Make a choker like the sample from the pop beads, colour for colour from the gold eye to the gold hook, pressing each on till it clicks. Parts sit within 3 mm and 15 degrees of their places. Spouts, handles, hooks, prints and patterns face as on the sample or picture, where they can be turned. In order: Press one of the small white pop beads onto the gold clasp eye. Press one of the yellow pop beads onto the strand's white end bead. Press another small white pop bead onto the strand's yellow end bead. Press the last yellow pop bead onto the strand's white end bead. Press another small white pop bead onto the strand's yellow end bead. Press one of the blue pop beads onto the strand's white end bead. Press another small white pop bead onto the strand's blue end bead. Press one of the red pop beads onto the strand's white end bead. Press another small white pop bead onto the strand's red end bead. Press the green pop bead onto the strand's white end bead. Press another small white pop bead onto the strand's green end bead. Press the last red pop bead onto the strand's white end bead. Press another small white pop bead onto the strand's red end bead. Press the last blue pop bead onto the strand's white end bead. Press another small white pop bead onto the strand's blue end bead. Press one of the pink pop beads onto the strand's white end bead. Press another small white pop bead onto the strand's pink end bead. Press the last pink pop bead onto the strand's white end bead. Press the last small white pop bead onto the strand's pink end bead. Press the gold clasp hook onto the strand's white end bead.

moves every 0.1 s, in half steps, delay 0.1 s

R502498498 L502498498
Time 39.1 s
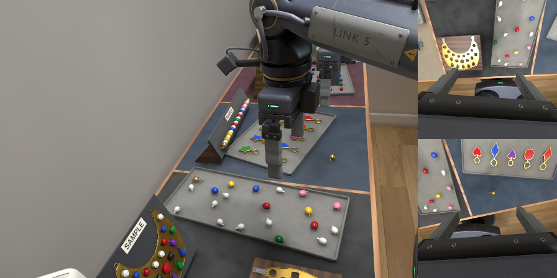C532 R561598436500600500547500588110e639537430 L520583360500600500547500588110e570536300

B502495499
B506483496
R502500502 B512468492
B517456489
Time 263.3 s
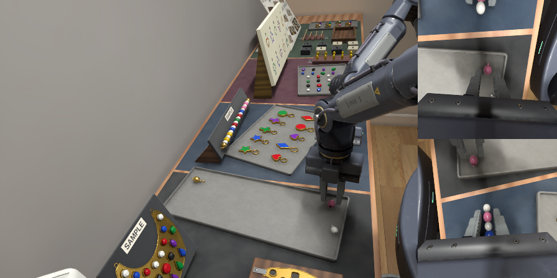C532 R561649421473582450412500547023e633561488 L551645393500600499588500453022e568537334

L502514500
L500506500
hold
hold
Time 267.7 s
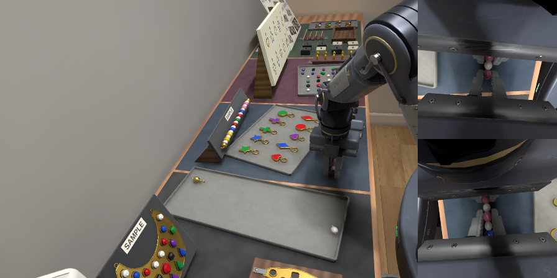C532 R565649429474583451412500548015e640561490 L561650422500600499588499453015e563542362

hold
hold
R493500481 L513496517
R497500490 L509496511
R500500494 L506498504
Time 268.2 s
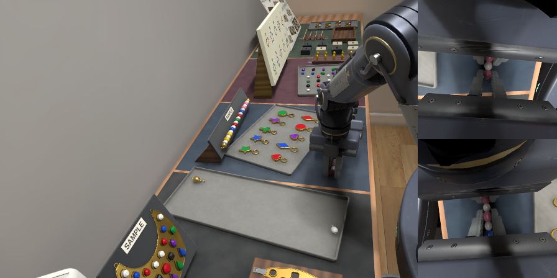C532 R565649429473583450412500548015e640561490 L561650422500600499588499453015e563542362

R500498498 L502498498
R500498498 L500498496
hold
L500498496
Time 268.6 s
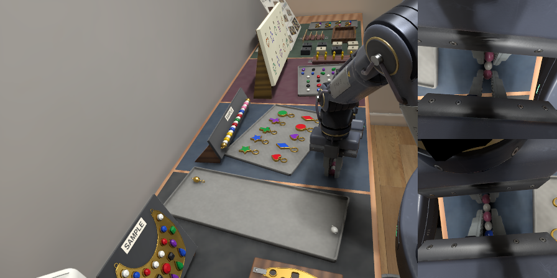C532 R565649429473582450412500547015e640562491 L561650422500600501588500453015e563542360

hold
hold
L500500496500500500510
L500500496500500500509
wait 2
L500498498
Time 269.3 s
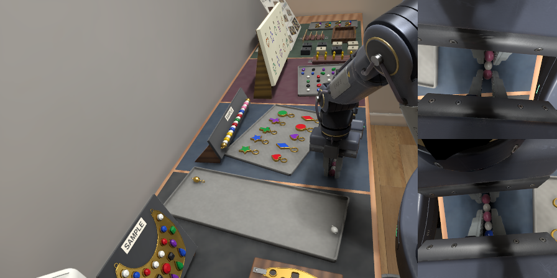C532 R565649429473582449412500547015e640562491 L561650422501600501588500453023e563542360

hold
L502494500
L502484498
L498472494
L493460485
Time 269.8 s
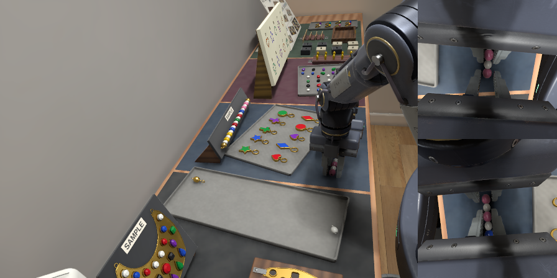C532 R565649429473582450412500547015e640562491 L561649422501600501588500453024e563541360

L488460473500490500500
L487470461500476500500
L484484447500458498500
L481494434500442500500
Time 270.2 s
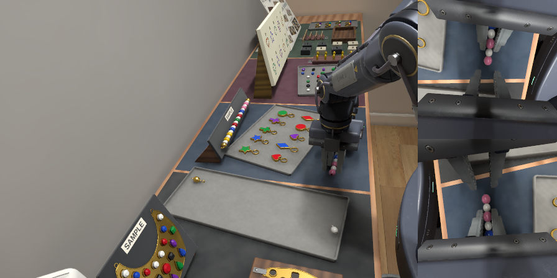C532 R565649429473582450412500547015e640562491 L559642417501600501591500459024e565539352

L477498426498432500500
L478500418498426500500
L478500418498424500500
L476500418498422500500
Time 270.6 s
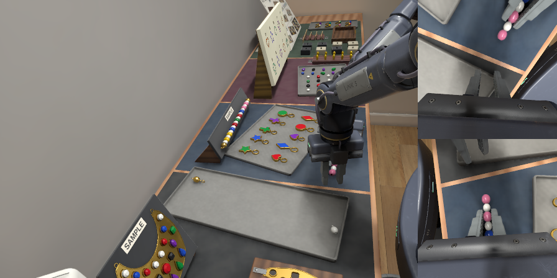C532 R565649429473582450412500547015e640562491 L555641403500600501600499503024e569537340

L476500420498424500500
L476502418500424500500
L479502424500430500500
L481504432498438500500
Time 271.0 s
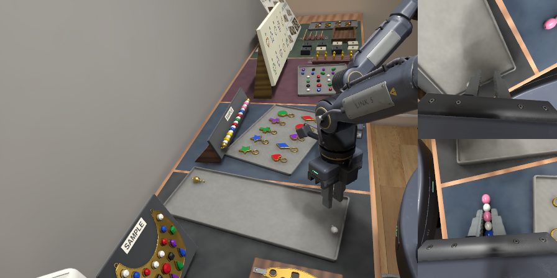C532 R565649429473582450412500547015e640562491 L550642386500600501583499555024e574536328

L486504449498450500500
L490502467498470500500
L497498486500488500500
L500498494500496500500
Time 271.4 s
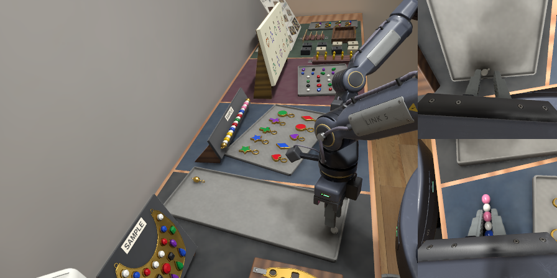C532 R565649429473582450412500547015e640562491 L547642376500600501559499580024e578536321

hold
L502500500
hold
hold
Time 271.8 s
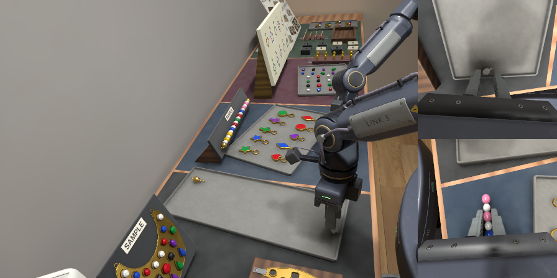C532 R565649429473582450412500547015e640562491 L547642375500600501558499582024e578536321

hold
L502506500
L500516500
L500526500
L500532500
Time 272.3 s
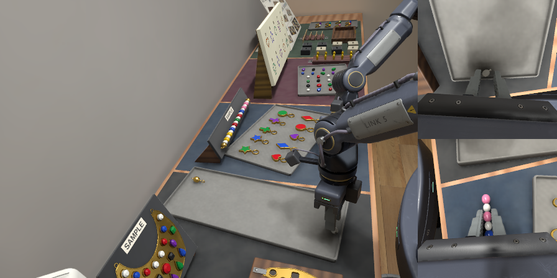C532 R565649429473582450412500547015e640562491 L547645375501600500558499581024e577536322

L502526498
L502514498500500502500
L502506498
hold
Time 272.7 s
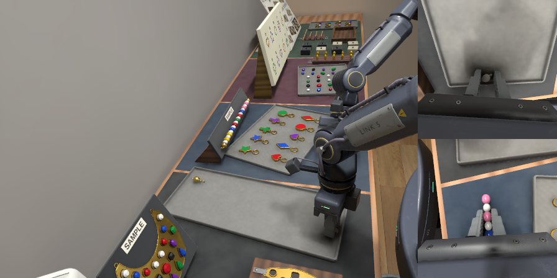C532 R565649429473582450412500547015e640562491 L547649375500600500558500582024e574536326

hold
L500498500500500500497
hold
hold
L502498498
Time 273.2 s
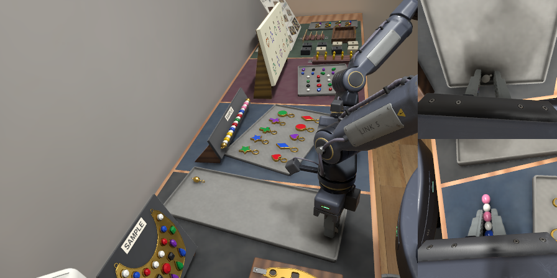C532 R565649429473582450412500547015e640562491 L547649375500600500558500582024e574536326

L502498498500500500497
hold
L502500500500500500497
hold
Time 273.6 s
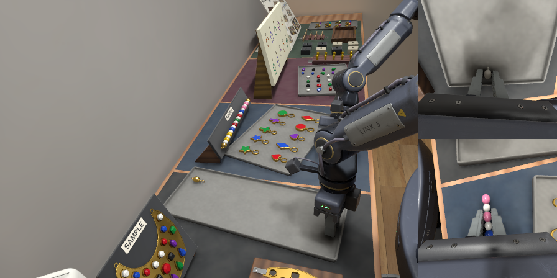C532 R565649429473582450412500547015e640562491 L547649375500600500558500581018e574536326

L502500498500500500497
hold
hold
hold
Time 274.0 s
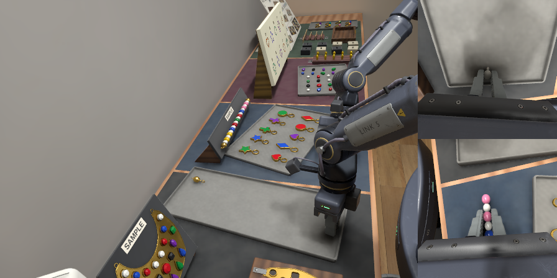C532 R565649429473582450412500547015e640562491 L547649375500600500558500581013e574536326

hold
L500492498
L500484498
L500476500500502500500
L502472502500508500500
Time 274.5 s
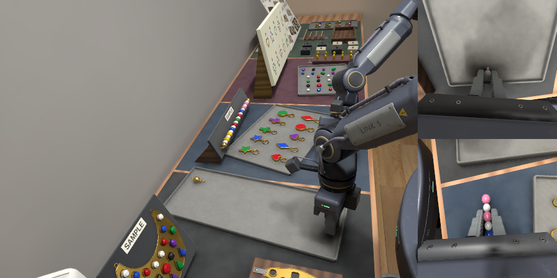C532 R565649429473582450412500547015e640562491 L547648375500600500558500582013e575536325

L498476506500522500500
L493486510500536500500
L491494513500550500500
L491500515500558500500
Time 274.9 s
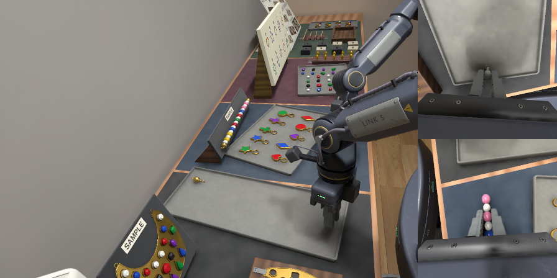C532 R565649429473582450412500547015e640562491 L546644376500600500569500573013e576536323

L493510514500552500500
L495518510500538500500
L498522506500522500500
L500522502
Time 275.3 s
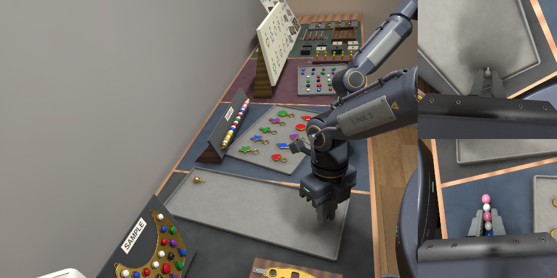C532 R565649429473582450412500547015e640562491 L544646379500600500590500545013e573536327

L502518498
L502510498502500502508
hold
L500500500500500500500
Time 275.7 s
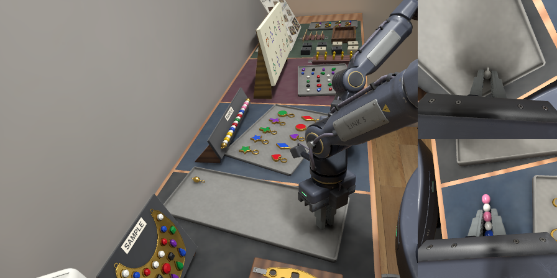C532 R565649429473582450412500547015e640562491 L544649380500600500591500541013e571537330

hold
hold
L502498498
hold
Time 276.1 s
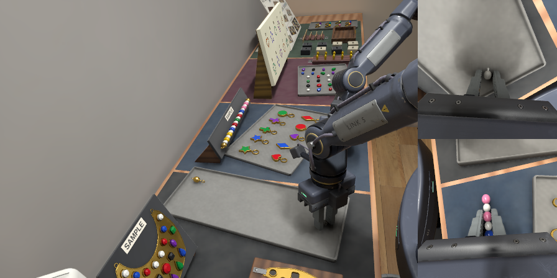C532 R565649429473582450412500547015e640562491 L544649380500600500591500541021e571537330

hold
hold
L502492498
L502480498
L500468498500502500500
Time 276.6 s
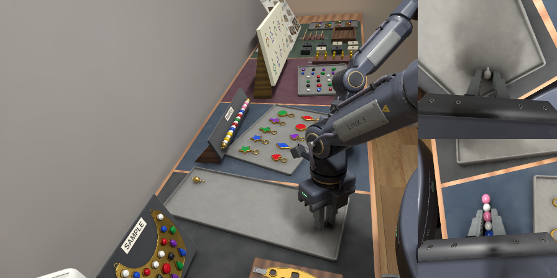C532 R565649429473582450412500547015e640562491 L544649380500600500591500541021e571537329

L500462498500506500500
L500470498500520502500
L500480496498536502500
L500492494496554502500
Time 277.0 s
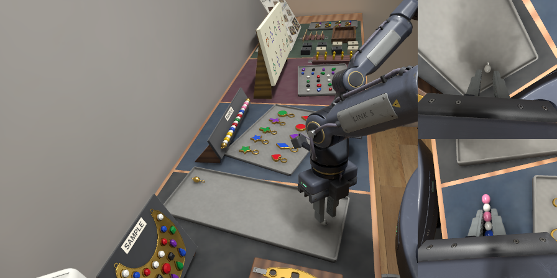C532 R565649429473582450412500547015e640562491 L544642379500600500593500536021e575536325

L500498494494564502500
L501500492494572502500
L501502492494572500500
L501502492494566500500
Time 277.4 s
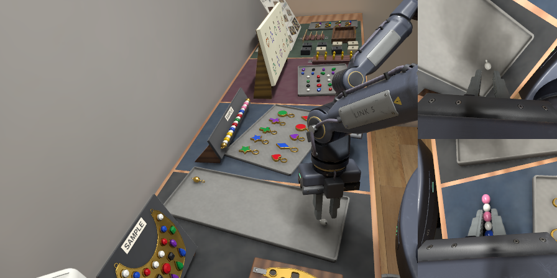C532 R565649429473582450412500547015e640562491 L544642378498600497600502494021e575536325

L500504494494556500500
L500502496496538500500
L500502496498520500500
hold
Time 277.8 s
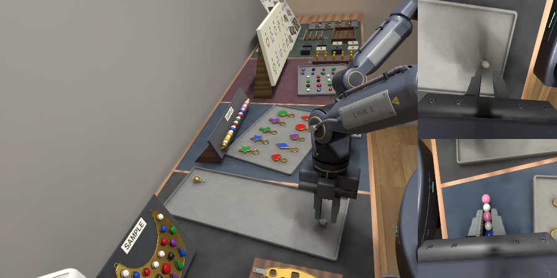C532 R565649429473582450412500547015e640562491 L544642377497600494590500455021e574536325

L502500498500502500500
L502498500
hold
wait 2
L502498500500496500500
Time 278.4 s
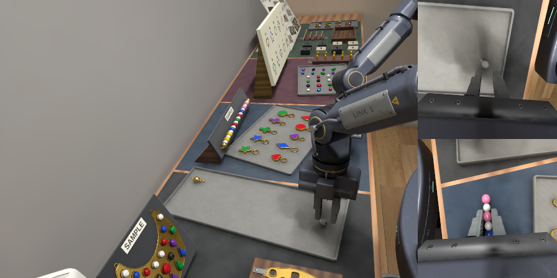C532 R565649429473582450412500547015e640562491 L544642377497600494588500453021e574536325

L502496500498490500500
L502496500496474498500
L502496502492458497500
L502496504490444497500e492498531
